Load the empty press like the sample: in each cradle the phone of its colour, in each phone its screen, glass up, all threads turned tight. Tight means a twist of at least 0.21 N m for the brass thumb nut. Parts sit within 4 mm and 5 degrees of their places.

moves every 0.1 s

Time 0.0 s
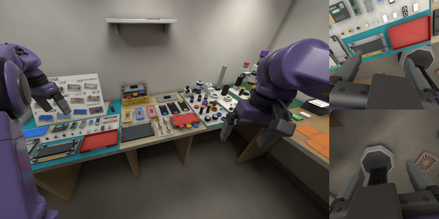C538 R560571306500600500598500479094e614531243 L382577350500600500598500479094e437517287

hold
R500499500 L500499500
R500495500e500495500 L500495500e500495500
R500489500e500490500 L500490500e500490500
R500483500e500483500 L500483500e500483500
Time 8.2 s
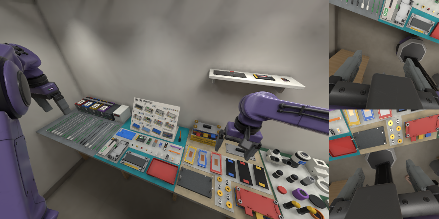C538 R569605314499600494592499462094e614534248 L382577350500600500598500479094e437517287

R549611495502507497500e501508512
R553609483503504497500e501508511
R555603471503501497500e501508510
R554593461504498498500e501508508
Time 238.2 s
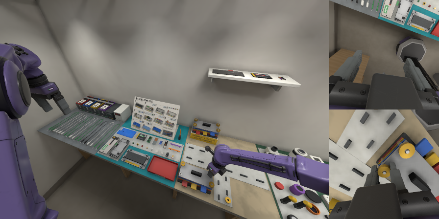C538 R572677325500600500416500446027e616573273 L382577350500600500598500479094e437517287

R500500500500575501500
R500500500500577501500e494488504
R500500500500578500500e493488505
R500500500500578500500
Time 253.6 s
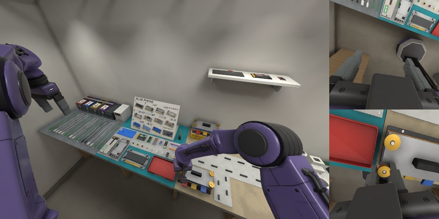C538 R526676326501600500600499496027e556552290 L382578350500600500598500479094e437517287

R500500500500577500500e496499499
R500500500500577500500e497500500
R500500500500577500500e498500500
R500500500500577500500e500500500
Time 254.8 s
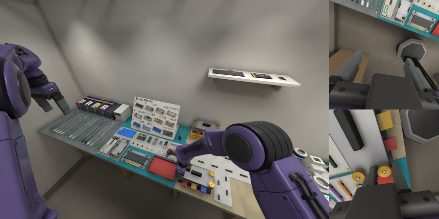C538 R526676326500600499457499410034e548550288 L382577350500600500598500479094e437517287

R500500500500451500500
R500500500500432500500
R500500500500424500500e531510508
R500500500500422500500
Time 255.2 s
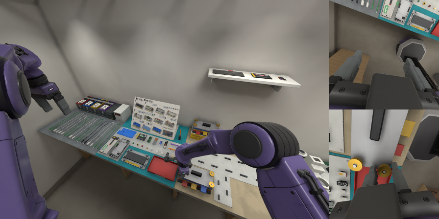C538 R526676326500600499507499400034e555551290 L382578350500600500598500479094e437517287

R500500500500422500500
R501500500500422500500e532515506
R500500500500421500500
R500500500500421500500
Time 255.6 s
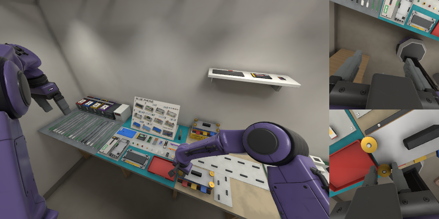C538 R526676326501600499587499451034e566556292 L382578350500600500598500479094e437517287

R500500501500421501500e531519503
R500500500500422501500
R500500500500422500500e529522501
R501500500500421500500
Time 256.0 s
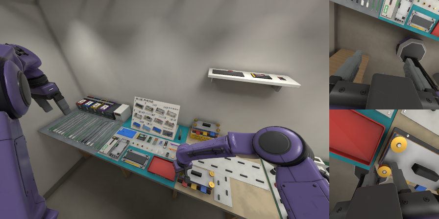C538 R526676326500600500593500537034e575562293 L382578350500600500598500479094e437517287

R500500500500421500500
R500500501500421500500e520520499
R500500500501421500500
R500500500501421500500e518521498
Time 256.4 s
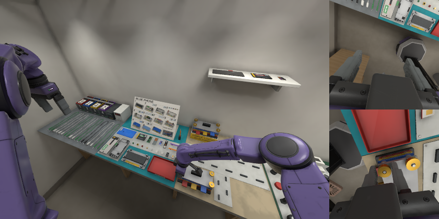C538 R526676326500600500541500591034e582568292 L382578350500600500598500479094e437517287

R500500500500421500500
R500500500500421500500e515519497
R500500500500422500500
R500500500500421500500e514519496
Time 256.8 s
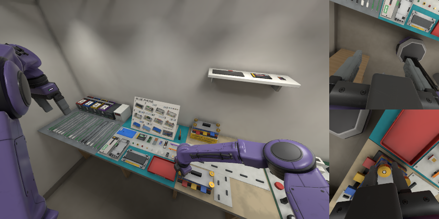C538 R526676326500600500445500584034e587574292 L382578350500600500598500479094e437517287

R500500500500421500500
R501500500500421500500e511518496
R501500500500425500500
R500500500500446500500
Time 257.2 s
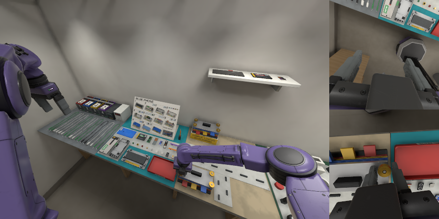C538 R526676326500600500401500512034e590580291 L382577350500600500598500479094e437517287

R500500500500469500500
hold
hold
hold
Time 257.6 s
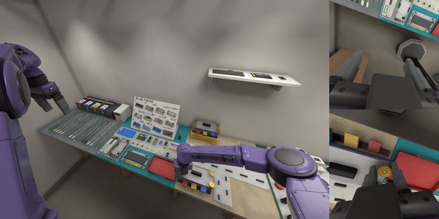C538 R526676326500600500401500484034e591581290 L382577350500600500598500479094e437517287

hold
R500500500500525500483e500498500
R500500500500550500500
R499500500500570500500e495489502
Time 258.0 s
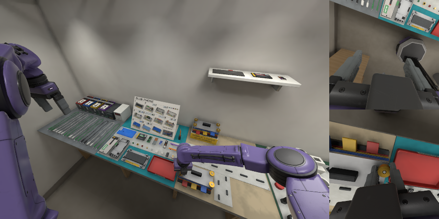C538 R526676326500600500400500505026e590580291 L382577350500600500598500479094e437517287

R500500500500576500500
R500500500500578500500
R500500500500579500500e489481503
R500500500500579500500e488483503
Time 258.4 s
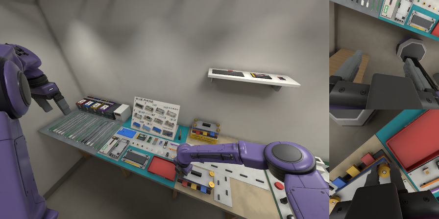C538 R526676326500600500439500579026e587575292 L382578350500600500598500479094e437517287

R500500500500579500500
R500500500500579500500e487482502
R500500500500579500500
R500500500500580500500e483482502
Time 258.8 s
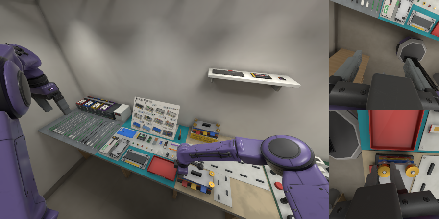C538 R526676326500600500522500597026e583569292 L382578350500600500598500479094e437517287

R500500500500580500500
R500500500500579500500e480482501
R500500500500579500500
R500500500500579500500
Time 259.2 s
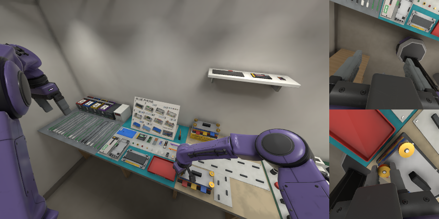C538 R526677326500600500590500544026e576563293 L382578350500600500598500479094e437517287

R500500500500579500500e473482499
R500500500500579500500
R500500500500579500500
R500500500500579500500e471484496
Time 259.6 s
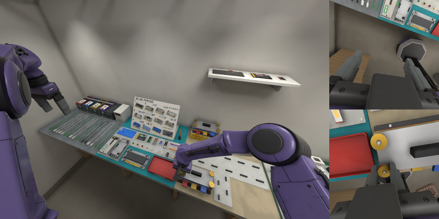C538 R526676326500600500591500458026e567557292 L382578350500600500598500479094e437517287

R500500500500579500500
R500500500500579500500
R500500500500579500500e470489493
R500500500500579500500
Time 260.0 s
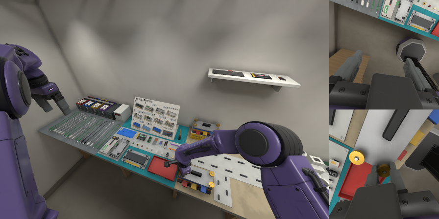C538 R526677326500600500525500403026e557552290 L382578350500600500598500479094e437517287

R500500500500575500510
R500500500500554500508
R501499501500526500500
R501500500500487500500
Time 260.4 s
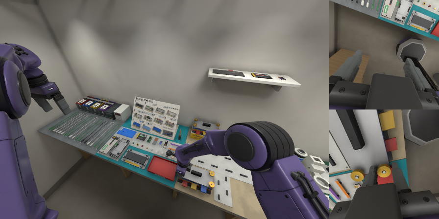C538 R526676326500600500461500408034e550550288 L382577350500600500598500479094e437517287

R501500500500455500500e520505506
R500500500500433500500
R500500500500424500500
R500500500500422500500e531511507
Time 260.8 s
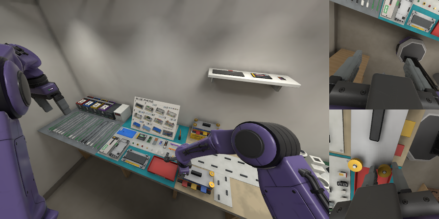C538 R526676326500600499517499402034e556552290 L382578350500600500598500479094e437517287

R500500500500421500500
R500500500500421500500e533514505
R501500501500421500500
R501500500500422500500e533518503
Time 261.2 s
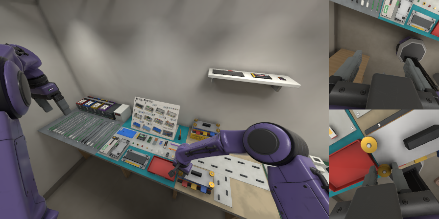C538 R526677326500600499582499442034e567557292 L382578350500600500598500479094e437517287

R501500500500422500500
R500500500500422500500
R500500501500421500500e525521501
R500500500500421500500
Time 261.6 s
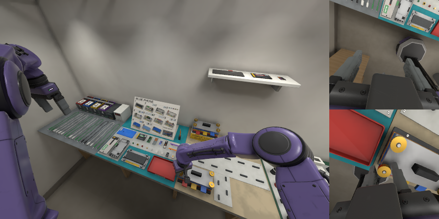C538 R526677326501600500593499536034e575563293 L382578350500600500598500479094e437517287

R500500500500421500500e524522499
R500500500500421500500
R500500500500421500500e520522498
R501500500500421500500
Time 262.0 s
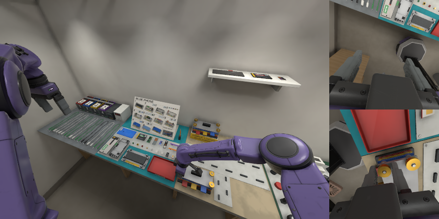C538 R526676326500600500530500595034e582569292 L382578350500600500598500479094e437517287

R501500500500421500500
R500500500500421500500e514519497
R500500500500421500500
R500500500500421501500
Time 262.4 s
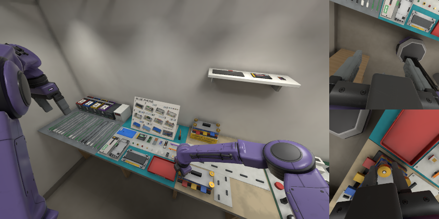C538 R526676326500600500445500584034e587575292 L382578350500600500598500479094e437517287

R501500500500421501500e511516497
R500500500500421500500
R500500500501425500500e509515496
R500500500501446500500
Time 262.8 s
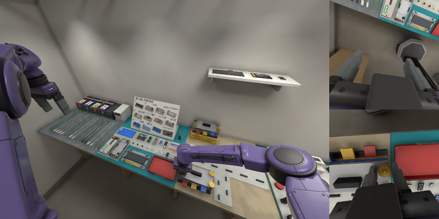C538 R526676326500600500402500522034e590580291 L382577350500600500598500479094e437517287

R500500500500470500500
hold
hold
hold
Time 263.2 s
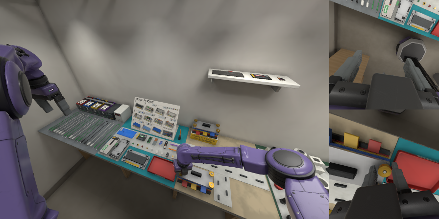C538 R526677326500600500401500485034e591582290 L382578350500600500598500479094e437517287

hold
R500500499500524500483e500497500
R500500499500549500500
R500500500500569500500e494488503
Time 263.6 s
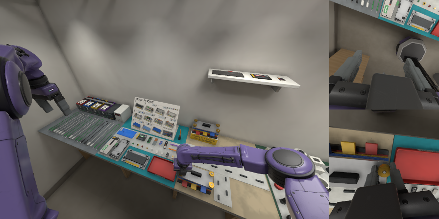C538 R526677326500600500400500505027e590582290 L382578350500600500598500479094e437517287

R500500500500576500500
R500500500500578500500e491484503
R500500500500579500500
R500500500500580500500e489485503
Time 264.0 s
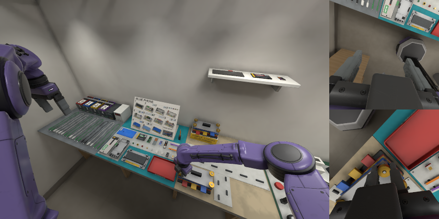C538 R526677326500600500448500585027e587576292 L382578350500600500598500479094e437517287

R500500500500580500500
R500500500500579500500e488484502
R500500500500579500500
R500500500500579500500e483482502
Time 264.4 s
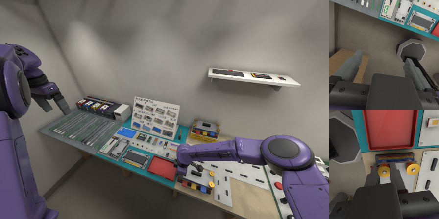C538 R526676326500600500533500594027e583570292 L382577350500600500598500479094e437517287

R500500500500579500500
R500500500500579500500e480481501
R500500500500579500500
R500500500500579500500e476481500
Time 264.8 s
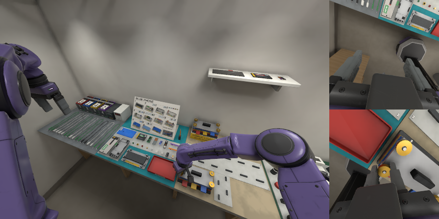C538 R526676326500600500590500544027e577563293 L382577350500600500598500479094e437517287

R500500500500579500500
R500500500500579499500e473482498
R500500500500579500500
R500500500500579500500
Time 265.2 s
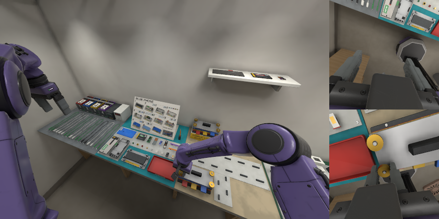C538 R526676326500600500586500448026e568557292 L382577350500600500598500479094e437517287

R500500500500579500500e469485496
R500500500500579500500
R500500500500579499500
R500500500499579499500e469490493
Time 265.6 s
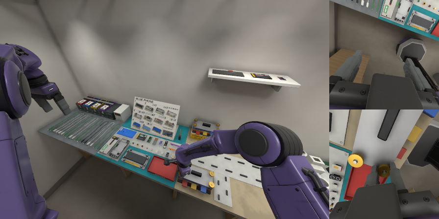C538 R526677326500600500514500401026e558553291 L382578350500600500598500479094e437517287

R500500500499575499510
R500500500500554500508
R501500500500530500500
hold
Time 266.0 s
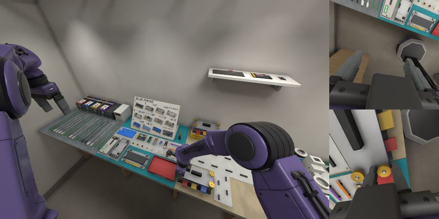C538 R526677326500600500458499409034e551551289 L382578350500600500598500479094e437517287

R501500500500499500500
R500500500500476500500
R500500500500452500500e519505505
R500500500500433500500
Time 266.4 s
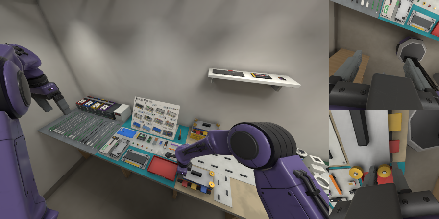C538 R526677326500600499476499403034e553551289 L382578350500600500598500479094e437517287

R500500500500424500500e532510507
R501500500500422500500
R501500500500421500500
R501500500500421500500e532515505
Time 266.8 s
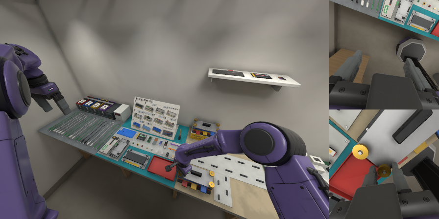C538 R526677326500600499567499426034e562554291 L382577350500600500598500479094e437517287

R500500500500421500500
R500500501500421500500e532519503
R500500501500422500500
R501500500500422500500e528520501
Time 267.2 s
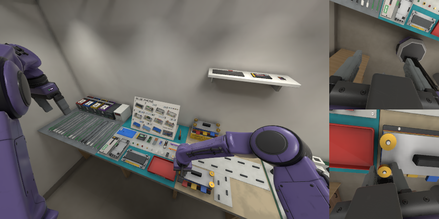C538 R526677326501600500600499494034e572560293 L382578350500600500598500479094e437517287

R500500500500422500500
R500500500500421500500e526521499
R500500500500421500500
R500500500500421500500
